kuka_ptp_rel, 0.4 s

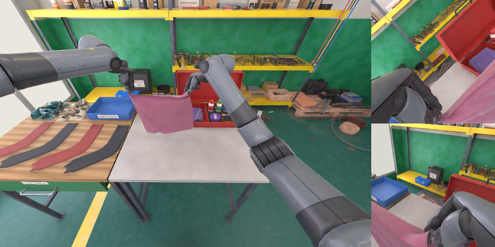R joints 61 15 -18 68 47 -74 32, 743 -7 1116, -10 49 -87, 98 20 0, 0, tips 15 41 123, 24 50 125, 6 48 125, -14 42 56. L joints 100 67 -98 82 94 -48 29, 734 263 1140, -1 0 -100, -99 16 1, 0, tips 16 -38 122, 24 -47 124, 6 -43 122, -14 -43 57. Torso joints 698. Base. Head 0 42. Camera 134 0 1460, 74 0 -67, 0 -100 0

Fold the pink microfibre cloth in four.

R: PTP_REL {A1 -0.06, A2 0.04, A3 0.03, A4 0.11, A5 0.01, A6 -0.04, A7 0.01}
L: PTP_REL {A1 0.02, A2 -0.03, A3 -0.02, A4 0.05, A5 -0.07, A6 0.00, A7 0.11}
